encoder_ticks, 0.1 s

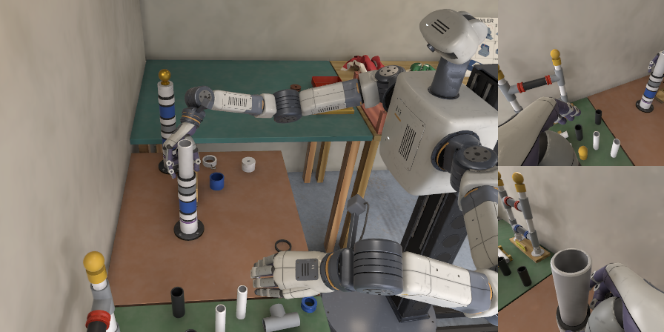R joints 68 17 -36 53 72 -69 10, 739 -84 236, -17 54 -82, 95 32 1, 37, tips 15 11 124, 15 82 126, 6 44 74, -10 41 65, -21 39 59. L joints 75 69 -47 75 109 -80 6, 576 415 368, -10 -52 -85, -98 20 -1, 96, tips 15 12 123, 21 -106 124, 4 -106 125, -13 -107 122, -28 -104 102. Torso joints 628. Camera 783 916 1015, -18 -78 -61, -98 19 5
2817,2238,1637,2650,2870,1259,2160,37,15,11,124,15,82,126,6,44,74,-10,41,65,-21,39,59,2905,2831,1510,2903,3284,1138,2113,96,15,12,123,21,-106,124,4,-106,125,-13,-107,122,-28,-104,102,628

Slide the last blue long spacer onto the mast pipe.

2813,2251,1637,2677,2856,1262,2198,40,15,9,124,15,85,126,6,44,74,-10,41,66,-21,39,59,2905,2832,1510,2905,3284,1138,2113,96,15,12,123,21,-106,124,4,-106,125,-13,-107,122,-28,-104,102,628
